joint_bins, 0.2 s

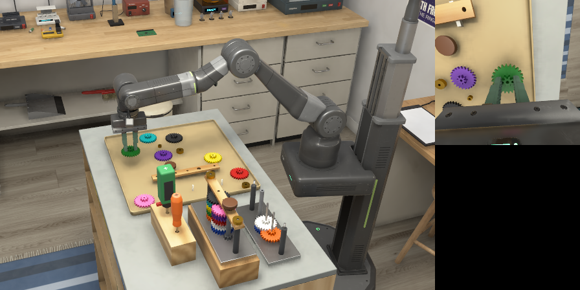R joints -11 60 38 0 84 -88, 734 75 70, 0 0 -100, 99 16 0, 21. Torso joints 393. Base. Camera 657 1628 1084, -12 -83 -55, -99 12 3

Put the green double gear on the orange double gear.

119 111 152 129 121 139 1 128 128 128 128
